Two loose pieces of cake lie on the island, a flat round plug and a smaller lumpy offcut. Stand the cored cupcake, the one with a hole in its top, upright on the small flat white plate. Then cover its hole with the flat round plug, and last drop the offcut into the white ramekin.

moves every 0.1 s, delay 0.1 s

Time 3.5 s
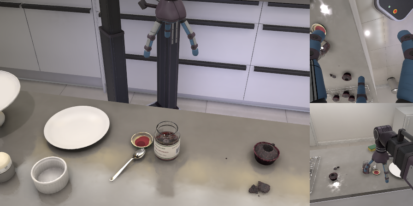C537 R508615473500600500583500556142t500418647i571541647m429541647e508554498

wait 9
R502500498
R510500490t500506500i495497500m505497500
R520500480t500512500i490494500m510494500
R532500469i490494500m510494500
R539500462t500509499i491495499m509495499
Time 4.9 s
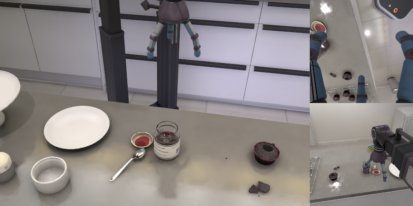C537 R513615468500600500583500556131t500427647i564537647m436537647e514554492

R542500459t500506500i491495500m509495500
R543500458t500506500i490495500m510495500
R543500458t500506500i490494500m510494500
R543500458t500507500i490494500m510494500
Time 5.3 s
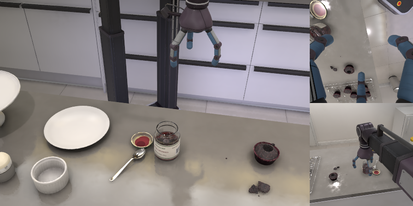C537 R528615454500600500583500556109t500435647i553531647m447531647e527554477

R543500458t500507500i496498500m504498500
R543500458t500508500i496498500m504498500
R543500458t500508500i497498500m503498500
R542500458t500499500i496497500m504497500
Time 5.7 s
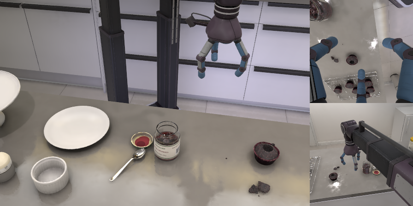C537 R545615439500600500583500556092t500444647i546527647m454527647e541554461

R543500458t500508500i484490498m516490498
R542500458t500501500i499500500m501500500
R543500458t500504500
R541500459t500501500
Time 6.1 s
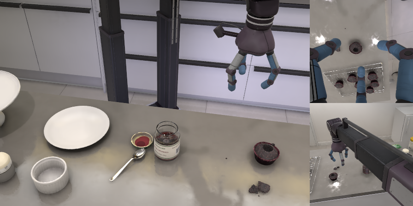C537 R561615423500600500583500556076t500449647i538522646m462522646e556554445

R536500466t500501500i504502500m496502500
R527500474
R515500486
hold
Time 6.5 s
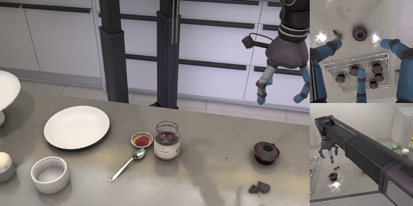C537 R573615412500600500583500556084t500450647i543525647m457525647e566554435

hold
hold
R500500500
hold
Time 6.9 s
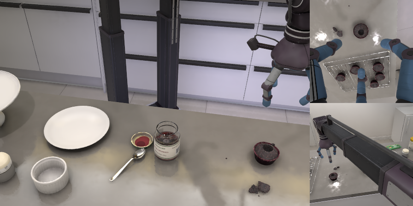C537 R574615411500600500583500556084t500450647i543525647m457525647e566554435

R500504500e500504500
R500510500e500510500
R500518500e500518500
R500525500e500523500
R500531500e500526500
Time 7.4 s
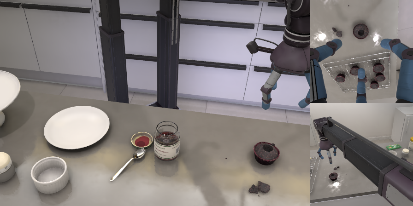C537 R574620411500600500583500556084t500450647i543525647m457525647e566559435

R500533500e500526500
R500533500e500526499
R500533500e500526499
R500532500e500526500
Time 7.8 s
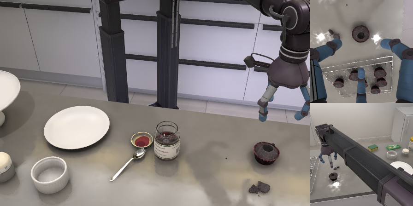C537 R574630411500600500583500556084t500450647i543525647m457525647e566569435

R500532500e500526499
R500533500e500526499
R500533500e500526499
R500533500e500526499
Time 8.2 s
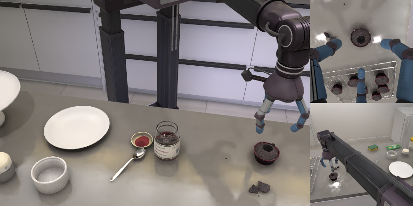C537 R574640411500600500583500556084t500450647i543525647m457525647e566579435

R500530500e500526499
R500525500e500525499
R500517500e500517499
hold
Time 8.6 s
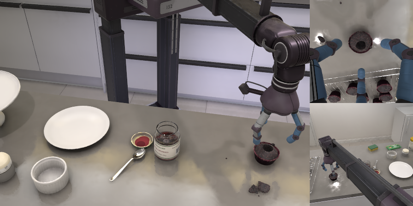C537 R574649411500600500583500556084t500450647i543525647m457525647e566588435

hold
hold
hold
hold
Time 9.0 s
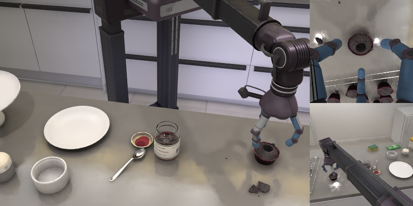C537 R574650411500600500583500556084t500450647i543525647m457525647e566589435

R500502500
R500508500e500508499
R500518500e500517499
R500526500e500524499
R500531499e500527499
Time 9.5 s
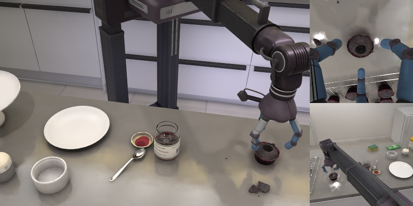C537 R574655411500600500583500556084t500450647i543525647m457525647e566594435

R500532500e500527499
R500530500e500526500
R500524500e500524500
hold
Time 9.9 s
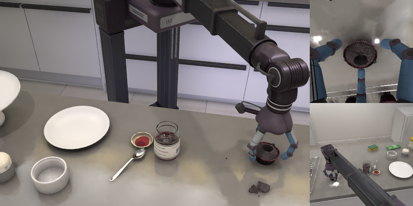C537 R574665411500600500583500556084t500450647i543525647m457525647e566604435

hold
hold
hold
hold
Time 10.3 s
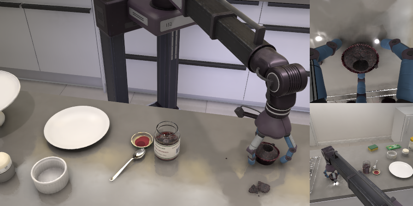C537 R574666411500600500583500556084t500450647i543525647m457525647e566605435

Rt500511500i491495500m509495500
Rt500515500i488493500m511494500
Ri488493500
Ri490494500
hold
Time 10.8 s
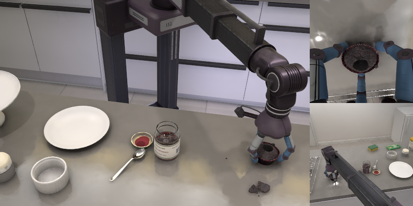C537 R574666411500600500583500556058t500464647i531518647m466520647e566605435

hold
hold
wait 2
R500498500
R500491500e500491500
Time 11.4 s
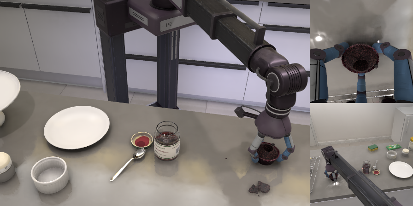C537 R574666411500600500583500556055t500464647i528516647m467519647e566605435

R500483500e500483500
R500477500e500477500
R500477500e500477500
R500484500e500484500
